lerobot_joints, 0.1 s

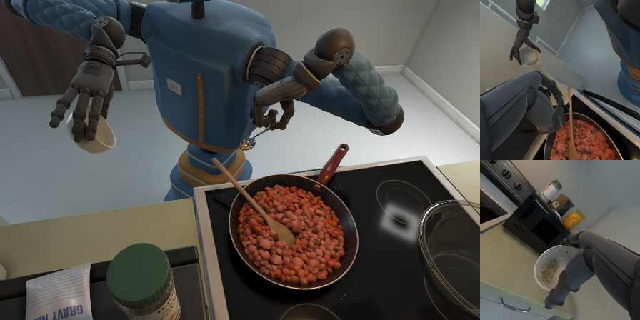R joints 120 22 -90 119 -134 70 -106, 513 53 215, 49 13 -86, 70 53 48, 96, tips 11 -14 120, 30 110 121, 6 107 127, -22 144 97. L joints 147 102 -88 136 -55 93 160, 283 353 204, 18 12 -98, -46 89 3, 0, tips 16 -36 108, 24 -51 109, 6 -44 69, -13 -41 62. Torso joints 296. Camera 772 538 644, -61 -31 -73, -52 85 8
{"right_j1.pos": 119.9, "right_j2.pos": 21.7, "right_j3.pos": -90.1, "right_j4.pos": 119.1, "right_j5.pos": -134.1, "right_j6.pos": 69.7, "right_j7.pos": -106.5, "right_grip.pos": 100, "right_thumb_x.pos": 11.1, "right_thumb_y.pos": -13.9, "right_thumb_z.pos": 120.1, "right_index_x.pos": 29.5, "right_index_y.pos": 110.2, "right_index_z.pos": 120.8, "right_middle_x.pos": 5.6, "right_middle_y.pos": 106.7, "right_middle_z.pos": 127.3, "right_ring_x.pos": -21.8, "right_ring_y.pos": 143.9, "right_ring_z.pos": 96.8, "left_j1.pos": 147.1, "left_j2.pos": 101.6, "left_j3.pos": -88.0, "left_j4.pos": 136.2, "left_j5.pos": -55.4, "left_j6.pos": 92.5, "left_j7.pos": 160.0, "left_grip.pos": 0, "left_thumb_x.pos": 15.7, "left_thumb_y.pos": -35.5, "left_thumb_z.pos": 107.9, "left_index_x.pos": 24.3, "left_index_y.pos": -51.2, "left_index_z.pos": 108.8, "left_middle_x.pos": 5.6, "left_middle_y.pos": -43.7, "left_middle_z.pos": 69.3, "left_ring_x.pos": -13.3, "left_ring_y.pos": -41.4, "left_ring_z.pos": 61.6, "t1.pos": 295.5}

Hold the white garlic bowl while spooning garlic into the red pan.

{"right_j1.pos": 119.9, "right_j2.pos": 21.7, "right_j3.pos": -90.1, "right_j4.pos": 119.1, "right_j5.pos": -134.1, "right_j6.pos": 69.7, "right_j7.pos": -106.5, "right_grip.pos": 95, "right_thumb_x.pos": 11.8, "right_thumb_y.pos": 3.4, "right_thumb_z.pos": 124.9, "right_index_x.pos": 28.0, "right_index_y.pos": 98.0, "right_index_z.pos": 125.0, "right_middle_x.pos": 5.6, "right_middle_y.pos": 94.0, "right_middle_z.pos": 128.4, "right_ring_x.pos": -21.6, "right_ring_y.pos": 144.0, "right_ring_z.pos": 96.7, "left_j1.pos": 146.1, "left_j2.pos": 108.5, "left_j3.pos": -87.0, "left_j4.pos": 136.8, "left_j5.pos": -56.7, "left_j6.pos": 94.0, "left_j7.pos": 161.6, "left_grip.pos": 0, "left_thumb_x.pos": 18.3, "left_thumb_y.pos": -40.6, "left_thumb_z.pos": 105.6, "left_index_x.pos": 24.3, "left_index_y.pos": -47.3, "left_index_z.pos": 106.7, "left_middle_x.pos": 5.6, "left_middle_y.pos": -43.7, "left_middle_z.pos": 69.3, "left_ring_x.pos": -13.2, "left_ring_y.pos": -41.4, "left_ring_z.pos": 61.5, "t1.pos": 295.5}
